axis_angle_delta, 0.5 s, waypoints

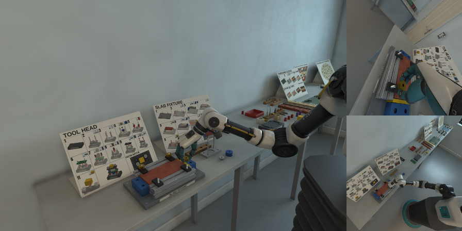R 526 -359 127, 13 -16 -98, 86 50 3, 19, tips 14 28 124, 24 62 125, 6 62 125, -10 43 56, -22 42 50. Base. Camera 441 522 664, 14 -93 -35, -99 -14 -4

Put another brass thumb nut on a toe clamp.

position: -0.5 0.4 -1.1; rotation: 0.01 0.49 -0.87 0.6; gripper: 0.6; thumb: 0.2 1.5 -0.4; index: -0.2 -1.0 -0.3; middle: -0.1 -0.6 -0.2; ring: 0.0 0.0 0.0; little: 0.1 -0.2 0.1
base: 0.0 0.0 0.0
